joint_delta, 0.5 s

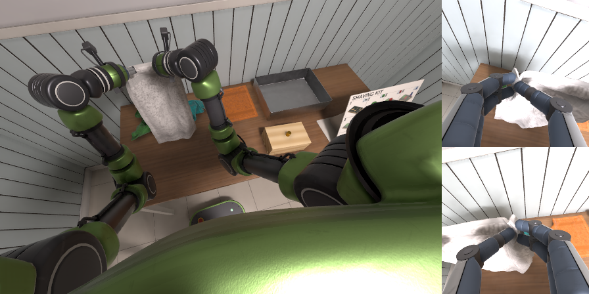R joints -23 29 129 20 -93 110, 620 -1 459, 81 0 -58, -5 -100 -7, 0, tips 0 -9 142, 12 8 145, -12 8 144. L joints 1 26 135 41 -98 106, 619 158 458, 81 0 -59, 8 -99 11, 0, tips 0 7 142, 12 -7 145, -12 -8 145. Torso joints 701. Base. Camera 93 -18 835, 41 -13 -90, -31 -95 0

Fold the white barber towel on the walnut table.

R508467514521469534500t500514493i500489496m500489495 L486465510490477529500t500487493i500511495m500512495 B500500500
